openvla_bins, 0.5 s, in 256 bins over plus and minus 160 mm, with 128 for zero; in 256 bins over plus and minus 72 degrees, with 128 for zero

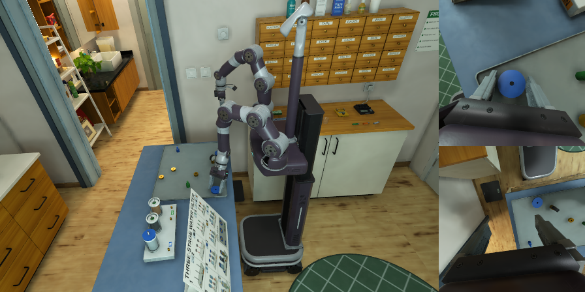R 19 -264 1734, 6 81 59, 2 59 -81, 94. L -22 248 1502, -22 96 15, -86 -26 44, 62. Base. Camera 1111, -6 -81 -59

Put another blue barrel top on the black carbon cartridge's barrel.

128 128 128 128 128 128 255 128 127 128 128 128 128 127 128 128 128
